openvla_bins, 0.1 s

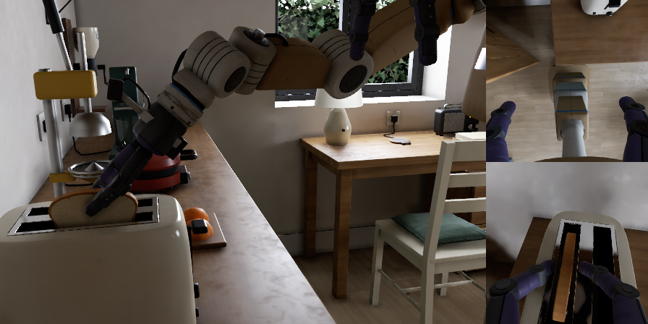R -190 48 585, -66 75 -3, -31 -24 92, 28, tips 0 -23 146, 0 22 146. L 155 -121 485, 2 97 25, -20 -24 95, 126, tips 0 75 146, 0 -74 147. Camera 412, -2 -97 -25

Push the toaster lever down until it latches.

131 124 128 128 128 128 57 128 128 128 128 128 128 128 128 128 128 128 128 255 128 128 128 128 128 128
